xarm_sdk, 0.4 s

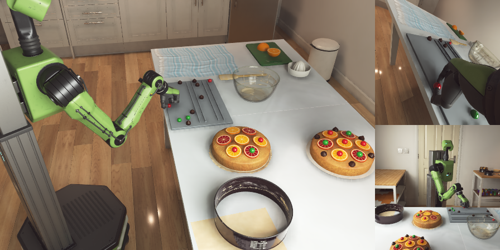R 549 -126 10, 0 0 -100, 99 11 0, 7, tips 18 30 106, 18 60 108, 6 43 71, -10 40 63. Base. Camera -259 -1182 907, 52 60 -61, 75 -66 0
arm.set_servo_cartesian([549.2, -126.4, 9.9, 180.0, 0.1, 96.4])
arm.set_gripper_position(63)
arm.move_thumb(17.9, 29.7, 106.5)
arm.move_index(18.4, 60.4, 107.5)
arm.move_middle(6.0, 43.2, 71.0)
arm.move_ring(-9.9, 40.2, 62.8)
base.move(0.0, 0.0, 0.0)

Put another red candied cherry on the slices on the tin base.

arm.set_servo_cartesian([548.7, -127.4, 30.2, 180.0, 0.0, 96.4])
arm.set_gripper_position(29)
arm.move_thumb(18.1, 31.4, 105.3)
arm.move_index(19.0, 56.1, 105.8)
arm.move_middle(6.0, 43.2, 66.9)
arm.move_ring(-9.9, 41.3, 59.7)
